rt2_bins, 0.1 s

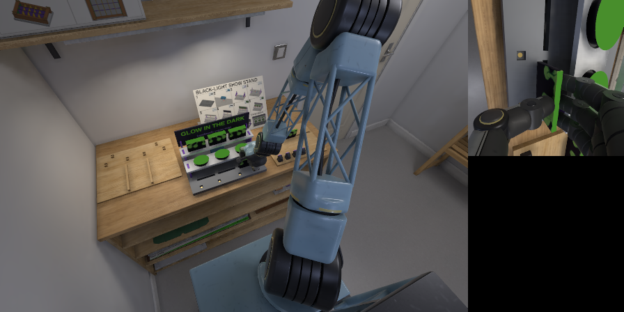R 595 -155 950, 46 1 -89, 89 -1 46, 1, tips 0 -1 167, 30 24 178, 0 24 178, -30 24 178. Base. Camera 11 174 1781, 59 -25 -77, -38 -92 0

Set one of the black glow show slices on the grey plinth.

0 132 128 126 127 125 128 255 128 128 128 128 128 128 128 128 128 128 128 128 128 128 128
